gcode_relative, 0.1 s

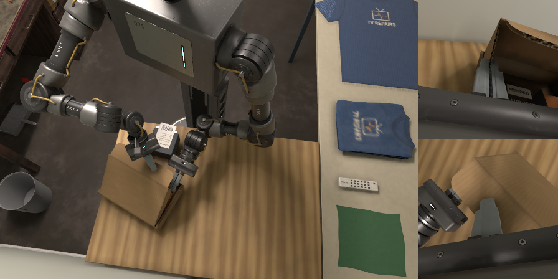R 393 67 242, 32 50 -80, 84 -54 0, 0. L 413 151 156, 97 2 -23, 3 -100 3, 2. Base. Camera 583 403 1295, -34 -18 -92, -48 88 1

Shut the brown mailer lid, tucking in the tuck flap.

T1 G91 G1 X-2.1 Y-0.2 Z-6.3 A0.5 B-0.4 C-3.1 S0.0
T2 G91 G1 X0.0 Y0.0 Z0.0 A0.0 B0.0 C0.0 S0.0
